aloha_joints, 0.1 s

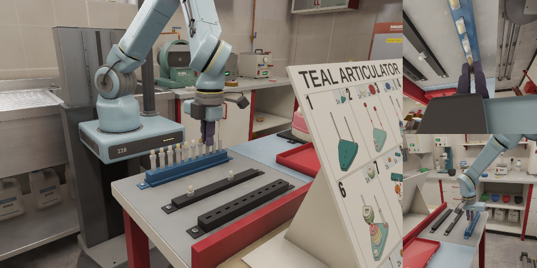R joints -31 36 -37 110 17 51 54, 534 36 68, 0 -1 -100, -100 1 0, 7. Torso joints 531. Base. Camera 997 -347 283, -75 58 -32, 61 79 1
[-0.545, 0.635, -0.645, 1.919, 0.292, 0.894, 0.943, 0.10, 0.531, 0.000, 0.000, 0.000]

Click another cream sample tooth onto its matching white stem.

[-0.544, 0.636, -0.644, 1.920, 0.294, 0.892, 0.942, 0.24, 0.531, 0.000, 0.000, 0.000]
